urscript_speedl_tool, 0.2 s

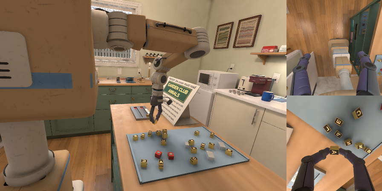R 86 334 682, 0 100 0, -64 0 -77, 18, tips 0 -18 146, 0 17 146. L -542 75 711, 0 100 0, 96 0 28, 126, tips 0 75 146, 0 -74 147. Base. Camera 416, 2 27 96, 100 -6 0

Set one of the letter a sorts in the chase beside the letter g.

speedl(in_tool([-0.077, -0.078, -0.001, 0.00, -0.01, -1.45]), a=5) # right
rq_move(249) # right
set_thumb([0.000, 0.000, 0.000]) # right
set_index([0.000, 0.000, 0.000]) # right
speedl(in_tool([-0.002, 0.000, -0.001, 0.00, 0.00, 0.00]), a=5) # left
rq_move(0) # left
set_thumb([0.000, 0.000, 0.000]) # left
set_index([0.000, 0.000, 0.000]) # left
set_base([0.000, 0.000, 0.00])
